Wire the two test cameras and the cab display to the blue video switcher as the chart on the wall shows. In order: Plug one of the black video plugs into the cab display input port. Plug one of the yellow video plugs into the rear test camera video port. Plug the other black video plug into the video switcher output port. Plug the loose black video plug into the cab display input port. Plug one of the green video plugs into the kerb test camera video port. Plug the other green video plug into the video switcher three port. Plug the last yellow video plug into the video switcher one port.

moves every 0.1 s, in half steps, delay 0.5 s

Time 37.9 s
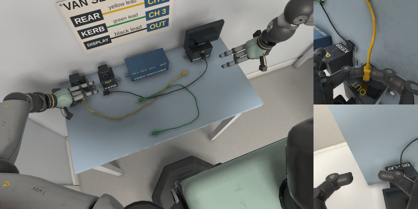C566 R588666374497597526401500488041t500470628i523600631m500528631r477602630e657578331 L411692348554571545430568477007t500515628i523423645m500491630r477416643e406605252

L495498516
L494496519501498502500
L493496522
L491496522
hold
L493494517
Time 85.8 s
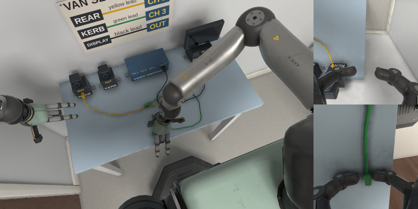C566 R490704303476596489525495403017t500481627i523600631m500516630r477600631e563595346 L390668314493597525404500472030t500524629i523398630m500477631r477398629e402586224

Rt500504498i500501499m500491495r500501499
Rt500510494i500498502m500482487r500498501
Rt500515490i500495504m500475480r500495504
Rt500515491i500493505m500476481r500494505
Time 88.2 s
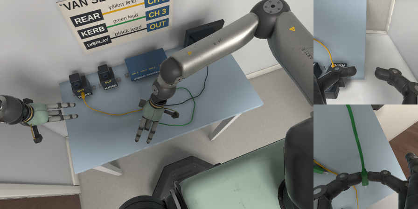C566 R476683314466592480471469409006t500485628i523577646m500509630r477586641e570594349 L390667314493597525404500472030t500524629i523398630m500477631r477398629e402586224

R437536562488558525500r500496502
R461548547493546522500
R480540528497530516500
R495520510
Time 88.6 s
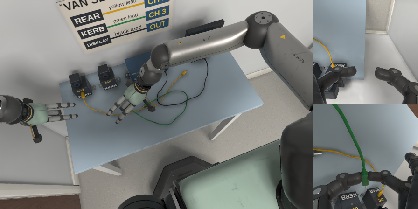C566 R458682328448584482441450437006t500485628i523577645m500509630r477585642e569602348 L390667314493597525404500472030t500524629i523398630m500477631r477398629e402586224

Rt500515491m500476481r500498500
Rt500511494i500498501m500480486r500497501
Rt500508496i500496502m500485490r500496502
Rt500507497i500498501m500487492r500498501
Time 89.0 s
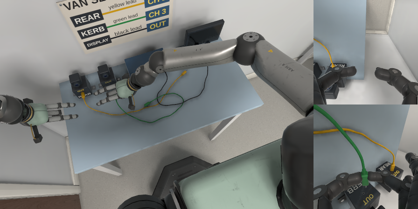C566 R443690342431573499430434473006t500485628i523577645m500509630r477580644e567618345 L389668314493597525404500472030t500524629i523398630m500477631r477398629e402586224

hold
R503496497i500502499r500501499
R501496496
R501496497
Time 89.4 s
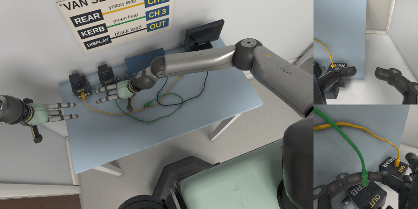C566 R442693344429571503431432476006t500485628i523577645m500509630r477577645e568621344 L390667314493597525404500472030t500524629i523398630m500477631r477398629e403586224

hold
hold
R489500518
R479500539503498501500
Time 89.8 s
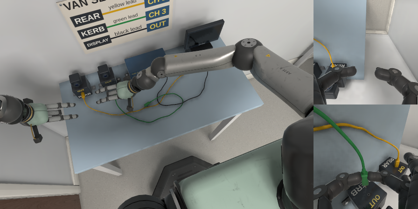C566 R442693343429571503431432476006t500485628i523576646m500509630r477575646e568621344 L390667314493597525404500472030t500524629i523398630m500477631r477398629e402586224

R479500539e466490488
R487498530
R497496516
R503498503
hold
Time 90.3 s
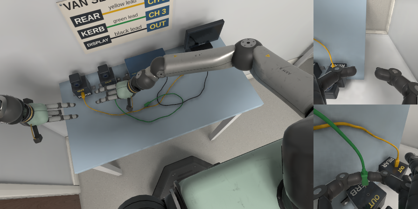C566 R441693345429571503431432476006t500485628i523576645m500509630r477576645e567621344 L390667314493597525404500472030t500524629i523398630m500477631r477398629e402586224

hold
R501498502500498500500
R499498504
R498498507
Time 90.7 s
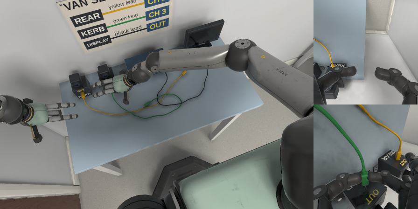C566 R437693351429570502431432475006t500485628i523576645m500509630r477576645e562619342 L389668314493597525404500472030t500524629i523398630m500477631r477398629e402586224

R500498506
R499496509
R499496509
R500496506
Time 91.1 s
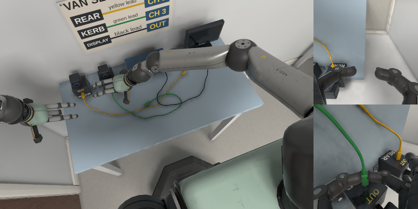C566 R437693352429570502432432475006t500485628i523576645m500509630r477576645e562619342 L390667314493597525404500472030t500524629i523398630m500477631r477398629e402586224

Rt500509495i500501500m500485490r500501500
Rt500511494m500482488
Rt500513492m500480485
R501496504t500515491m500477482
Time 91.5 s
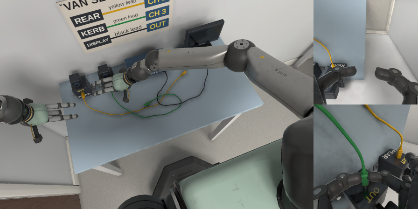C566 R437693354429570502432432474006t500485628i523576645m500509630r477576645e561619341 L390667314493597525404500472030t500524629i523398630m500477631r477398629e402586224

R499496509t500517489m500474479
R496496514500500500500
R495494516
R496494520500500500500t500516489
R496492525
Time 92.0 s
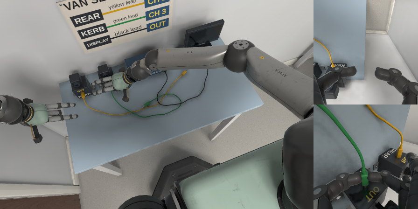C566 R437693354429570502432432474006t500485628i523578645m500509630r477578645e561619341 L390667314493597525404500472030t500524629i523398630m500477631r477398629e402586224

R495492527
R495494523
hold
hold
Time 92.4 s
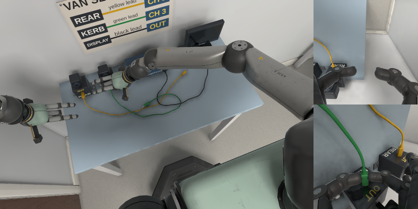C566 R436694355429571501431432475006t500485628i523578645m500509630r477577645e559619340 L390667313493597525404500472030t500524629i523398630m500477631r477398629e403586224

R498496513
R500496506t500513493m500479486
R502498499501500502500t500504498m500492496
R503498497t500499500m500499500
